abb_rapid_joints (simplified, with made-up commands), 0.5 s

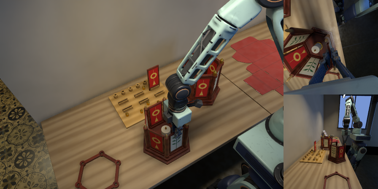R joints -18 30 37 126 -32 34 -11, 274 293 191, 0 0 -100, -100 0 0, 5. Torso joints 431. Base. Camera -110 579 984, 61 -25 -75, -48 -87 -10
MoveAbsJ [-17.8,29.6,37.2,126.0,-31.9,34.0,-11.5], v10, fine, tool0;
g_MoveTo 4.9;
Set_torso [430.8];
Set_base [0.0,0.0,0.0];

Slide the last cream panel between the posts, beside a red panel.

MoveAbsJ [-18.4,30.1,36.5,126.1,-32.6,33.4,-10.9], v10, fine, tool0;
g_MoveTo 0.0;
